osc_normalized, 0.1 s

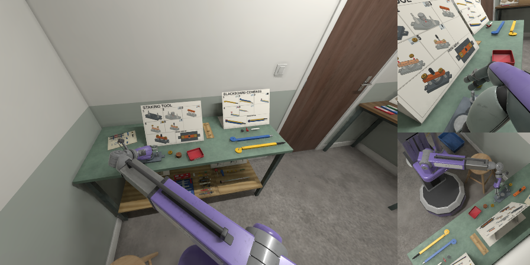R 672 375 894, 70 10 -71, 14 -99 0, 93, tips 15 -9 122, 23 103 119, 6 98 124, -9 32 78, -18 32 70. Base. Head -10 41. Camera 39 158 1544, 74 -13 -66, -17 -98 0

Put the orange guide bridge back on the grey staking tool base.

[0.000, 0.000, 0.000, 0.000, 0.000, 0.000, -1.00, 0.000, 0.000, 0.000, 0.000, 0.000, 0.000, 0.000, 0.000, 0.000, 0.000, 0.000, 0.000, 0.000, 0.000, 0.000, 0.000, 0.000, 0.000, 0.000, 0.000]
